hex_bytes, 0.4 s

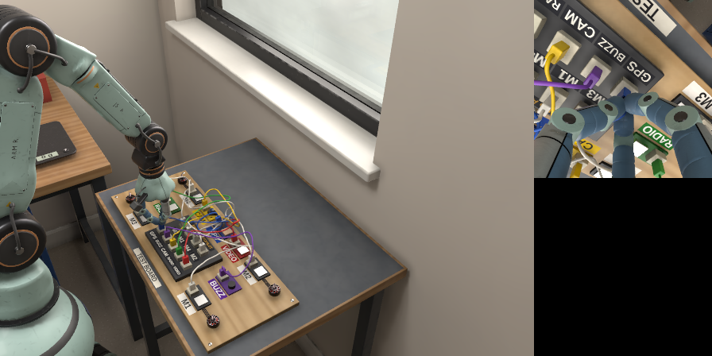R -271 863 951, 0 100 0, -68 0 74, 0, tips 0 -5 147, 9 4 148, -6 4 148. Base. Camera 934, 0 61 79, 100 0 0

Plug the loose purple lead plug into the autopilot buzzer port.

80180A838800800800DE280084E7CC7B37CD7B385A7CC7A6800800800
